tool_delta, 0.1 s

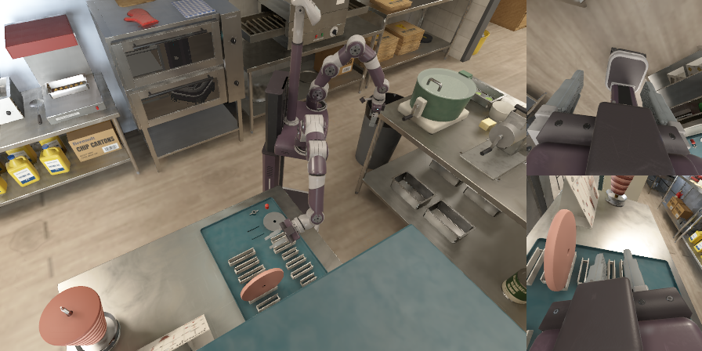R 26 1179 675, -87 31 -39, -49 -43 76, 30. L 645 1169 1493, 0 100 0, -25 0 -97, 94. Base. Camera 1398, 0 75 67, 100 0 0

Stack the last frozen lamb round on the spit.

R502462486506494516500 L500500500 B500500500
